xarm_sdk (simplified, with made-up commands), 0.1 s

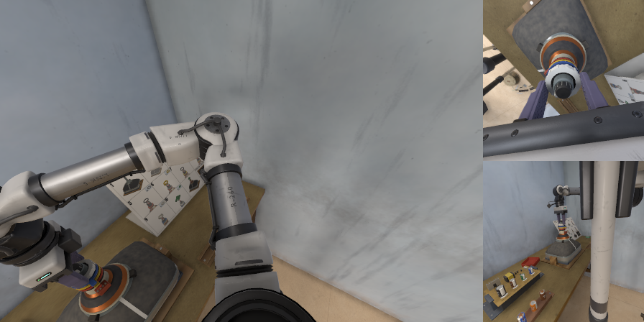R 302 403 285, 0 0 -100, 57 82 0, 50. Base. Head 13 41. Camera 252 19 727, 73 17 -66, 23 -97 0
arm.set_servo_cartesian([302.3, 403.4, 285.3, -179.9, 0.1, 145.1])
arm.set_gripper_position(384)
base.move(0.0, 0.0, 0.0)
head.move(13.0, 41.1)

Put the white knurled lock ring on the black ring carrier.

arm.set_servo_cartesian([301.4, 403.3, 284.3, -180.0, 0.1, 115.1])
arm.set_gripper_position(306)
base.move(-0.2, -0.1, 0.0)
head.move(13.1, 41.1)
